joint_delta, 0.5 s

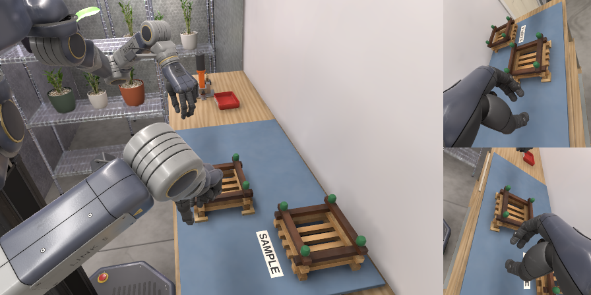R joints 82 74 -79 113 103 -78 -41, 371 -233 187, 0 0 -100, 34 94 0, 27, tips 15 26 125, 24 67 125, 7 68 125, -10 40 66, -22 39 60. L joints 69 59 -70 122 81 -85 -15, 374 164 188, 0 0 -100, -51 86 0, 27, tips 15 -26 125, 24 -68 125, 6 -67 126, -10 -40 66, -21 -39 60. Torso joints 655. Base. Camera 373 -596 586, 13 80 -58, 98 -18 -3

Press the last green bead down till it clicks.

R500499499500499501499499t500500500i500500500r500500500l500500500 L513502494501506500492501t500500501i500500500r500500500l500500500 B500500500
